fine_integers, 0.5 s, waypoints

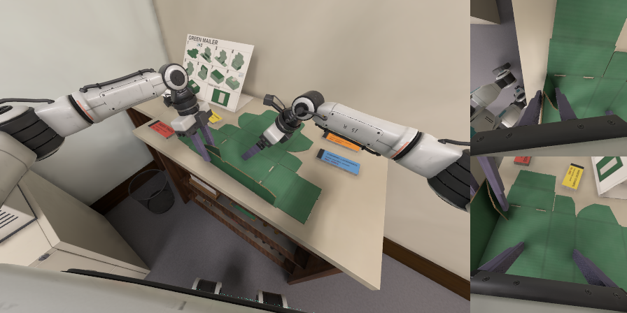R 597 -2 19, 25 44 -86, 87 -50 0, 128. L 512 156 42, -9 -28 -96, 96 -30 0, 34. Base. Camera 147 12 448, 66 10 -74, 15 -99 0
59663,-158,1925,-24209,-14070,-6617,12752,51202,15607,4150,23704,17494,-3618,3434,0,0,0

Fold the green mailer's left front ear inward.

59413,-95,1251,-24207,-14223,-6499,12800,49146,13462,3887,25502,15028,-4001,1579,0,-6,-1
